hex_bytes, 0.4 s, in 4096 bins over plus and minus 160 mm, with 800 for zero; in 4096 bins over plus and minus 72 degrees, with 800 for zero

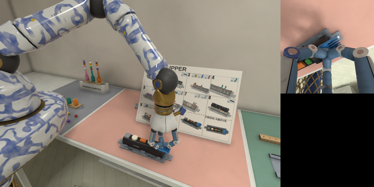R 70 417 421, 0 100 0, 6 0 -100, 1, tips 0 -10 133, 7 4 133, -6 3 133. Base. Camera 467, -1 44 90, 100 2 0

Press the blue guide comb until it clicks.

7F97FD8B4800800800FFF80087F79776779975B8A37AE758800800800
